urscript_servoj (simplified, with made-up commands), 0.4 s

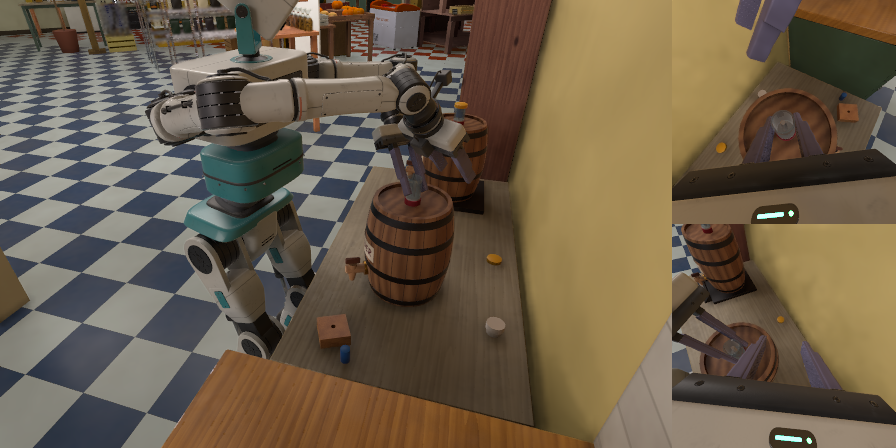R joints 111 22 -105 76 -54 50 -25, 588 37 403, 23 61 -75, 94 -35 0, 64. L joints 88 48 -86 126 62 -65 48, 488 78 311, 52 -36 -77, -57 -82 0, 35. Torso joints 355. Base. Camera 799 -785 787, -45 71 -54, 85 53 -1
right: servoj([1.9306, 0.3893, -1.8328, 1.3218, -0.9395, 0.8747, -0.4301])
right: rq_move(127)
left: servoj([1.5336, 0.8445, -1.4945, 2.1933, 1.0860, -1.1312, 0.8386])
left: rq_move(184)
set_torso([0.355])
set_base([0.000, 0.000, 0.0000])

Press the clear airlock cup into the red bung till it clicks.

right: servoj([1.9414, 0.3841, -1.8491, 1.3197, -0.9217, 0.8674, -0.4369])
left: servoj([1.5464, 0.8511, -1.5176, 2.2088, 1.0734, -1.1228, 0.8569])
left: rq_move(204)
set_torso([0.356])
set_base([0.000, 0.000, -0.0004])
